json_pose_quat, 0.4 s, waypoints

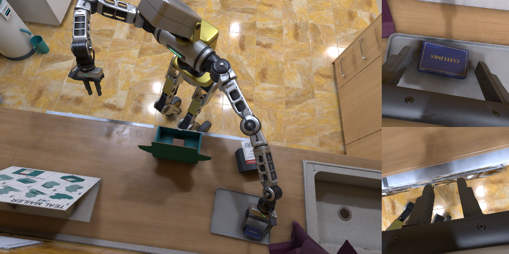R 502 -152 172, 31 30 -90, 55 -83 -9, 34. L 475 785 24, 68 27 -69, 38 -93 1, 93. Base. Camera 658 500 1120, -31 -20 -93, -65 76 5
{"right": {"position": [0.502, -0.152, 0.172], "rotation": [0.104, -0.936, -0.274, -0.196], "gripper": 0.034}, "left": {"position": [0.475, 0.785, 0.024], "rotation": [0.074, -0.901, -0.178, -0.390], "gripper": 0.093}, "base": [0.000, 0.000, 0.000]}

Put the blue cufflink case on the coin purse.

{"left": {"position": [0.474, 0.786, 0.022], "rotation": [0.075, -0.901, -0.178, -0.389]}}
